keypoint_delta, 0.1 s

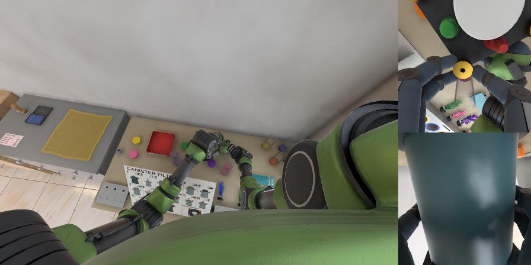R 33 909 373, -97 21 9, -9 0 -100, 99, tips 0 -56 145, 12 61 146, -12 60 147. L 72 812 311, 0 100 0, 73 0 69, 16, tips 0 17 144, 12 -18 146, -12 -16 146. Base. Head -14 63. Camera 985, 0 89 46, 100 0 0

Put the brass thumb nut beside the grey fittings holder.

R500509498499502484502503514t500542495i500462499m500462499 L495486500490500490511500511t500490496i500510496m500507498 B500500500 E500500
